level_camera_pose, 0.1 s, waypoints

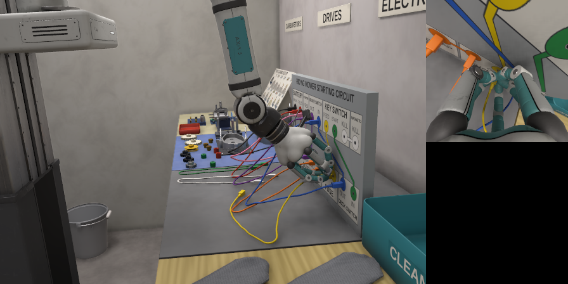R 259 320 865, 72 69 2, -19 23 -95, 3, tips 0 -8 141, 8 -3 141, 5 7 141, -4 12 143, -11 -8 144. Base. Camera 416, -2 25 97, 100 6 0
R565580466572569502481523405003t500500500i500500500m500500500r500500500l500500500 B500500500

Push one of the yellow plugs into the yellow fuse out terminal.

R567580467575566502481524405021t500519484i471509472m482475472r517470468l533517467
